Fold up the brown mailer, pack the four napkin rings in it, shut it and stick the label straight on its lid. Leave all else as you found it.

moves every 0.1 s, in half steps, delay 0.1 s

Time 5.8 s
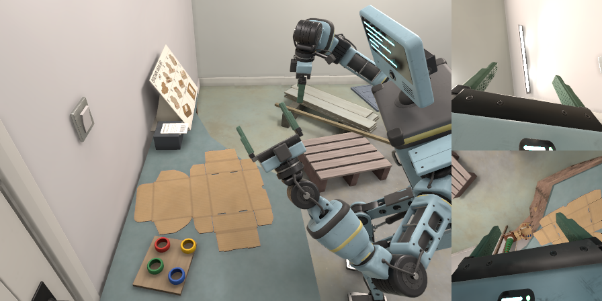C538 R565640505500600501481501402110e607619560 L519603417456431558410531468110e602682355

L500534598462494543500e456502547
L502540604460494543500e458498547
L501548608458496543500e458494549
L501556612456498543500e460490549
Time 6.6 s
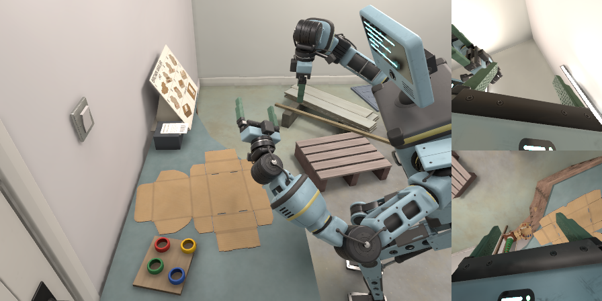C538 R565640505500600500481501402110e607619560 L520623463491462592418450471110e584680377

L503578591451506538500e472478552
L499580582451506536500e474474550
L498580572451506534500e478472546
L495578560451506532500e480472547
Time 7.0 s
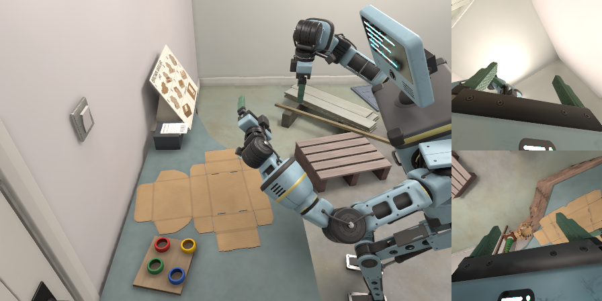C538 R565640505500600501481501402110e607619560 L521642485501501600439421502110e576674391

L494576550451506532500e482472545
L491574539451504530500e485474543
L488566531454504528500e487472543
L486560523456506527500e491474541
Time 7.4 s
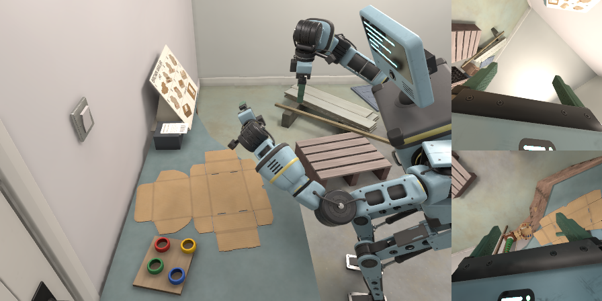C538 R565640505500600501481501402110e607619560 L519659496501537593460415535110e573669400

L485554515456504525500e491472539
L481548507458502525500e491472537
L480540500460502523500e493474538
L482534497462502521500e495478534
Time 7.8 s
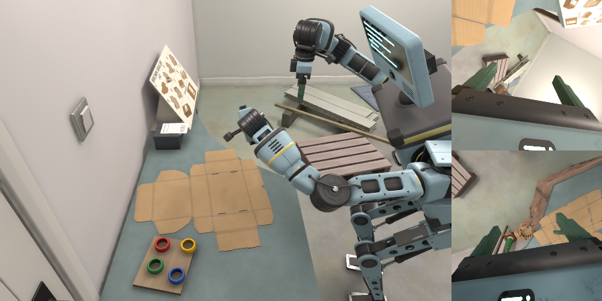C538 R565640505500600500481501402110e607619560 L515670498494565576477425562110e571663409

L482528495464502519500e495476534
L481522490467502517500e498476530
L481516490469500516500e500476528
L483512489473498514500e500484524
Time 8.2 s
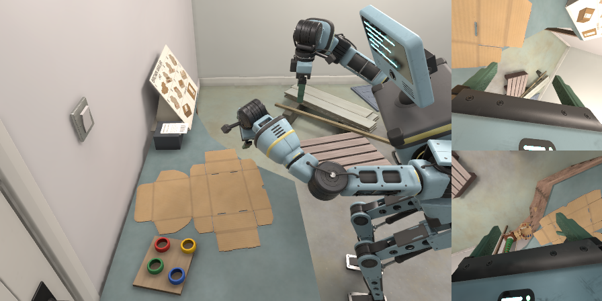C538 R565640505500600500481501402110e607619560 L512675497486580559486439578110e571659414

L485506487475500514500e500486520
L487504487479500512500
L489502489481500511500
L491502491483498507500
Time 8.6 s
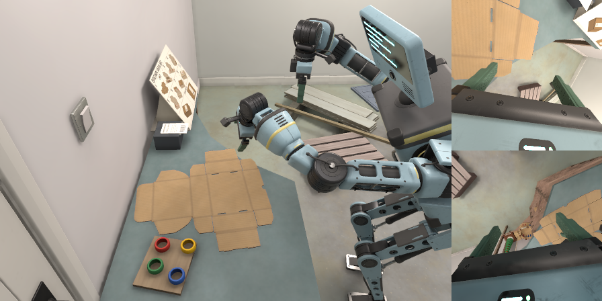C538 R565640505500600500481501402110e607620560 L508677494476588541492456589110e571655419

L491500493488498505500
L494500496492500505500
L496498496494500504500
hold
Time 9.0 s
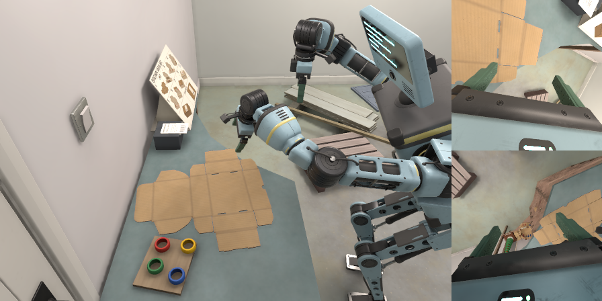C538 R565640505500600500481500402110e607620560 L506677493472590534493463593110e571653421

hold
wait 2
R498500502
R494502502500498504500
R488502503502498506500
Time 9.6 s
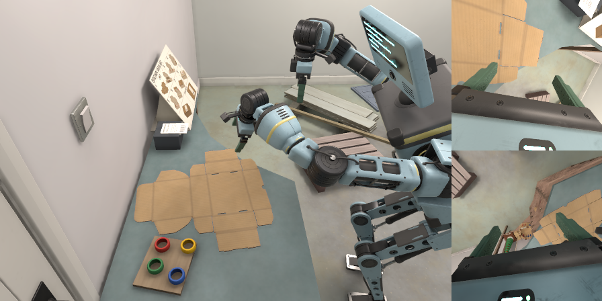C538 R565640505500600500481500402110e607620560 L506677492472590532493464593110e571653421

R484502503501496508500
R478504504501496512500
R471504506503494516500
R467504507504492520500
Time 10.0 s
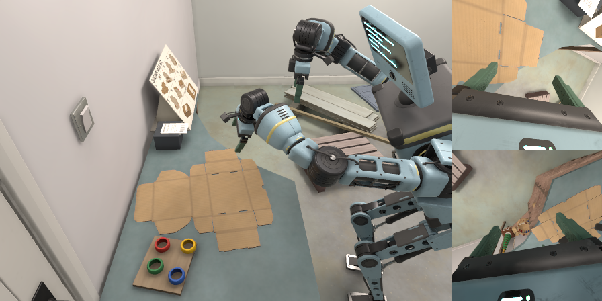C538 R561641506492600501484500401110e607620561 L506677492472590532493464593110e571653421

R461502509506490523500
R457500511506488525500
R451496512508486527500
R447494516512484531500
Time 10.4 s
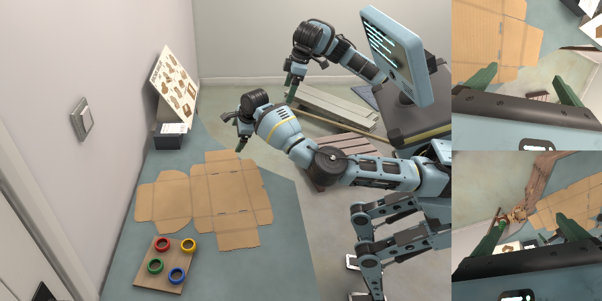C538 R553641508477597504491502400110e608620562 L506677492472590532493464593110e571653421

R444490518513482533500
R442484518515480535500
R440478517521478538500
R438472519525476540500
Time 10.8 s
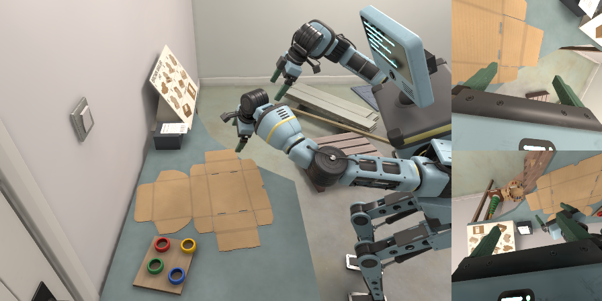C538 R541639511454588508503511401110e608621565 L506677492472590532493464593110e571653421

R440464519529474542500
R442458518533472543500
R447452514539470543500
R451444508545468546500
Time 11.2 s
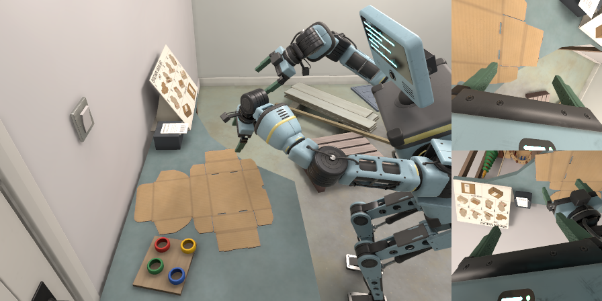C538 R528632516427567513516535408110e610620568 L506677492472590532493464593110e571653421

R458438503549468546500
R466436499553468544500e508502521
R475434490559468545500e506506521 Le500508502
R485434483564470547500e506506521
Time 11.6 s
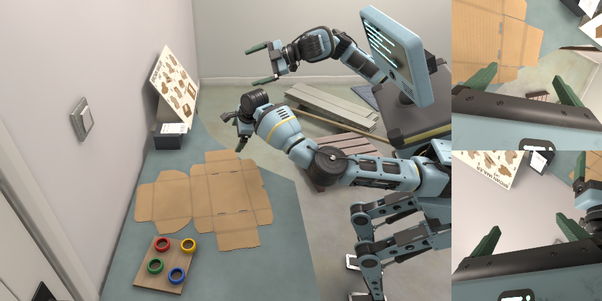C538 R518617516405529510517576437110e612620573 L506677492472590532493464593110e571653421

R496436474568470548500e508504521
R507442464572472548500e510502521
R517448457576474548500e510504521
R528456450580476549500e510506523
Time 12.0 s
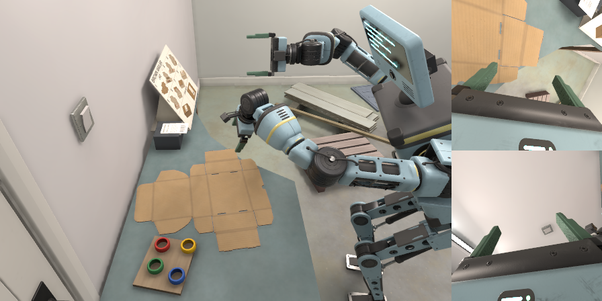C538 R517605511400497496497598480110e614621576 L506677492472590532493464593110e571654421

R536468445582476551500e510506523
R543480441582478551500e510508523
R549492444584480553500e510512525
R550508448586480555500e512512527
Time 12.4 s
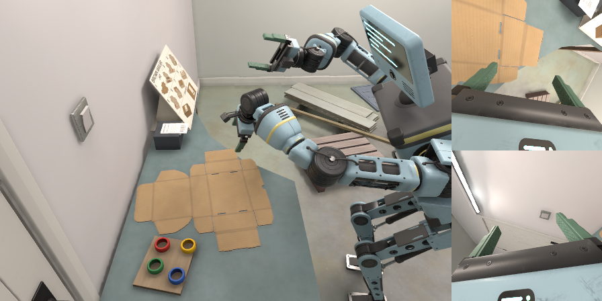C538 R525597499410471467460584536110e616622581 L506677492472590532493464593110e571654421

R548522456586482555500e512516529
R543536469586484553500e510522529
R533546483582486551500
R522552500576488548500
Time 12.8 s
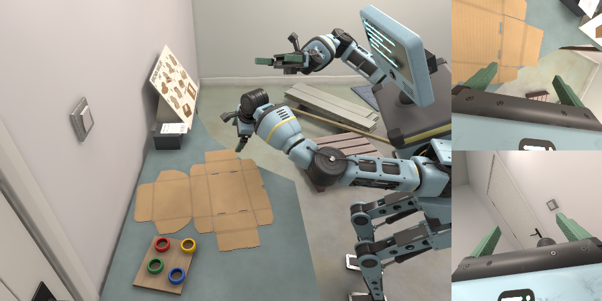C538 R536603489432472432427516567110e619626589 L506677492472590533493464593110e571654421

R511560517573492544500
R502566530571494538500
R495570542570494534500
R488574555566496529500
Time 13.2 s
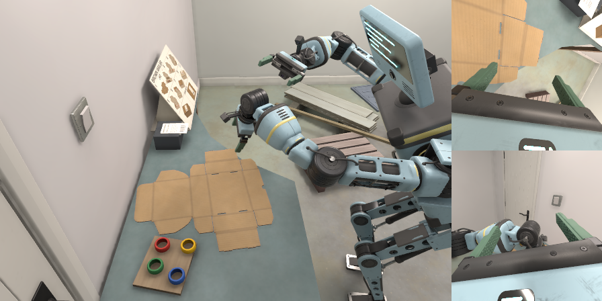C538 R539615492442491419427464557110e621630593 L506677492472590532493464593110e571654421

R483576565564498525500
R482576573563498521500
R484580581563498517500e514520521 L500500498
R483580591561498515500e512528521
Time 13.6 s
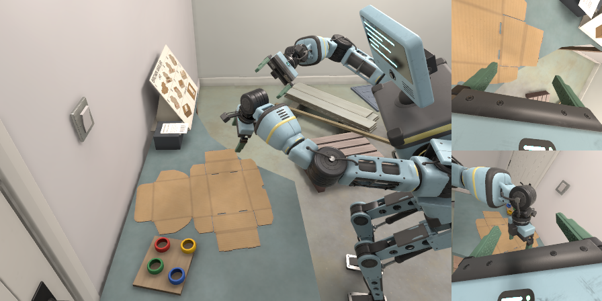C538 R535633508442523422438425523110e625636600 L506677492472590533493464593110e571654421

R484578595559498511500e515522519
R488576599558498507500e515516517
R494570602554500502500e515518517
R496566604550500498500e515516515
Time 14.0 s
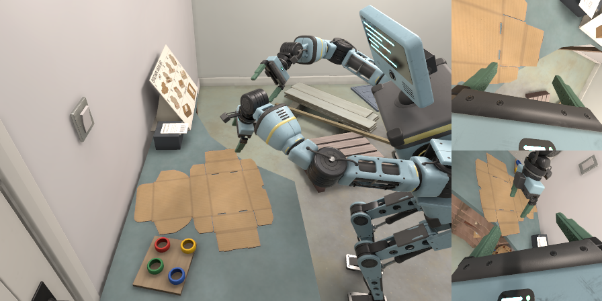C538 R532650529441550437444418486110e628641604 L506677492472590533493464593110e571654421

R500562604548500496500e513514513
R504556601545500494500e515512513
R510550597541500493500e515510513
R513544593539500491500e513512511
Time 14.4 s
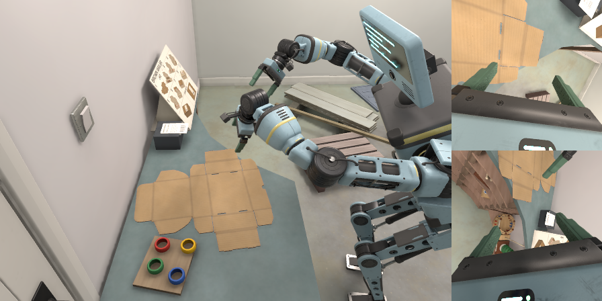C538 R532662549443569456443428462110e631643606 L506677492472590532493464593110e571654421

R515540587535500489500e509514509
R516534579531500488500e511512509
R518528572527500490500e508506507
R519526564523500490500e508508507 L500502500
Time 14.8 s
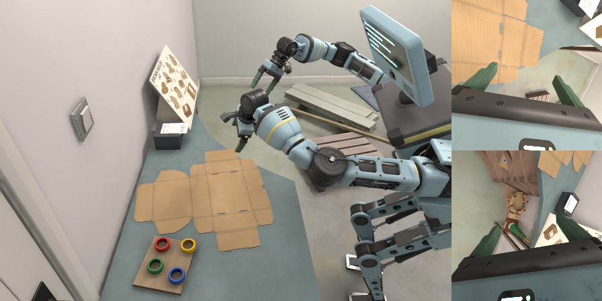C538 R536672570449583478438447443110e634646609 L506677492472590533493464593110e571654421

R518522558521502490500
R514516547517502491500 L500498502500500502500
R513514539513500493500
R512508531510500495500
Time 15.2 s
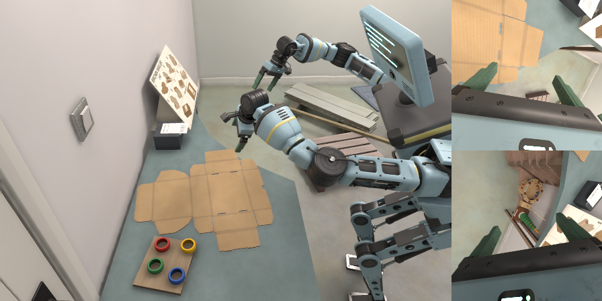C538 R539676581454588489434458437110e635647610 L506677492471590532493464593110e571654421

R508506521508500497500e502506502
R505504510504500496500
hold
R500498500
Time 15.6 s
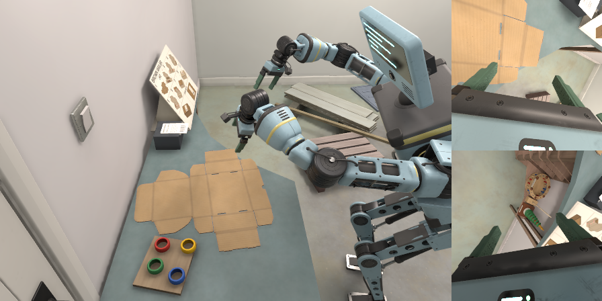C538 R541677586458590494433465434110e636648610 L506677492471590532493464593110e571654421

hold
hold
hold
B502500507
B506499520
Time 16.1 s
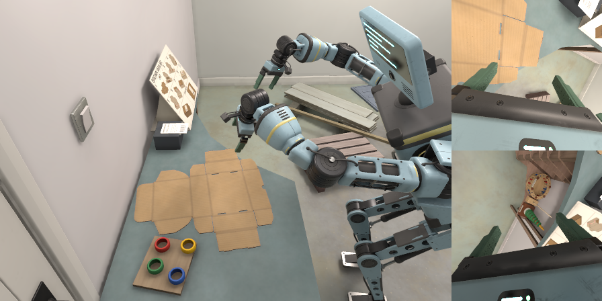C538 R541677586458590494433465434110e635648610 L506677492471590532493464593110e571654420

B510498535
B513498547
B517498558
B519497566
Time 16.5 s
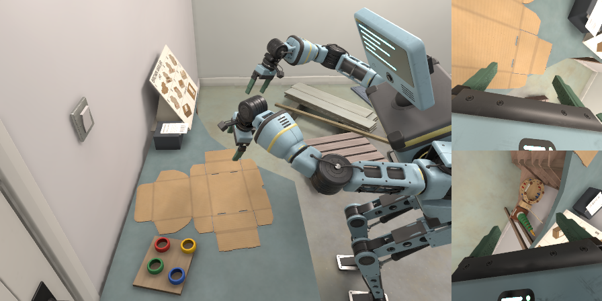C538 R528677573458590490440464428110e619648606 L501677477468590529484464592110e573654412

B520497571
B520497572
B520498570
L500500498 B519498564
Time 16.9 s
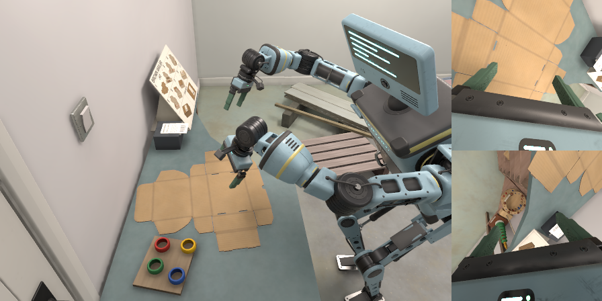C538 R502677540461590482456465417110e585648592 L496677440463590522465464587110e580654392

B516498556
B512498545
B509498531
B505499516
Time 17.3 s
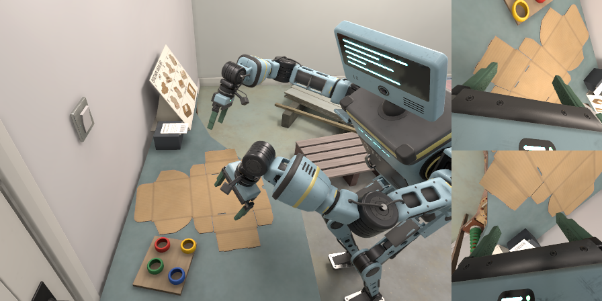C538 R486678509465591476471465411110e559648574 L498678409460590515451464579110e589654377

hold
hold
hold
hold
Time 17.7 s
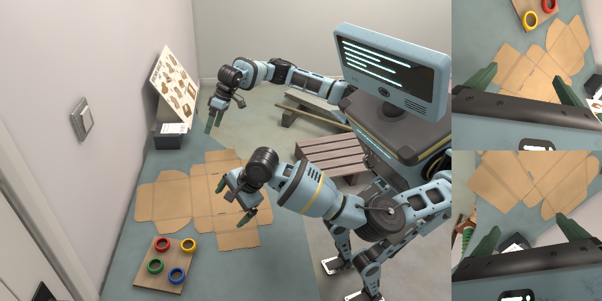C538 R484677504466590475474465410110e555648571 L499677405459590514448464578110e590654374

hold
hold
hold
R490508497500500500477 L492508497500500504477
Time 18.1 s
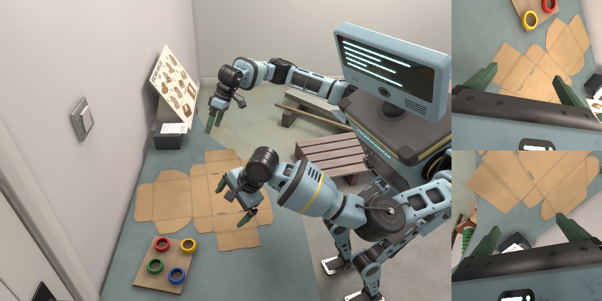C538 R484677504466590474474465410110e555648571 L499677405459590514448464578110e590654374

R479518492500500500460 L482518495499500510460
R475524490500500500461 L479524490497498512460
R475522490500498500460 L479522490497498512460
R475522492500498500467 L479518492499500512465
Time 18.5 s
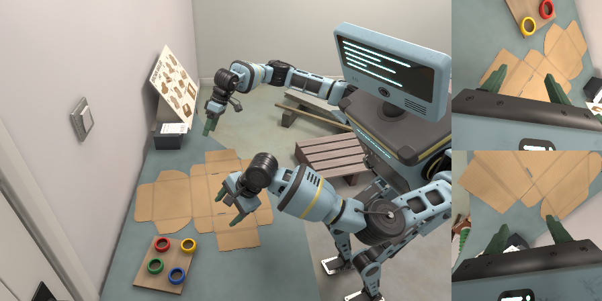C538 R480681502466590474474465410066e553649569 L495681403453587513450462578068e591657373

R475520492500500502460 L478520494499500512460
R477520492500500502472 L479520492499500510471
R477524492500500500470 L479522492497500510468
R477532492 L480530494497498510500
